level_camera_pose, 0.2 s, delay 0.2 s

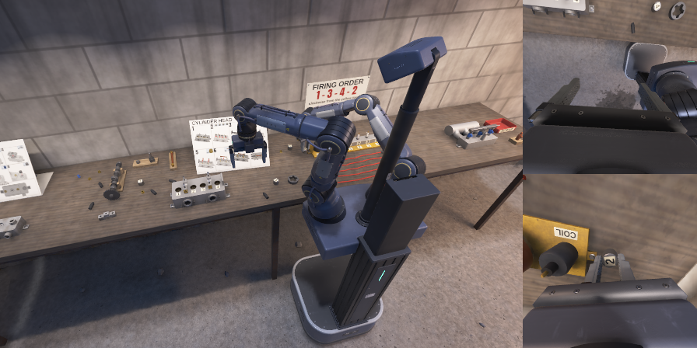R 242 977 1280, 0 100 0, -86 0 -51, 29. L -61 678 806, 0 100 0, 97 0 23, 110. Base. Camera 1037, -1 68 73, 100 2 0
R561744570500600500414500449029 L485669451500600500597500523110 B500500500

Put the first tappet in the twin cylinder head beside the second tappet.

R561741570500600500414500449000 L486671454500600500597500526070
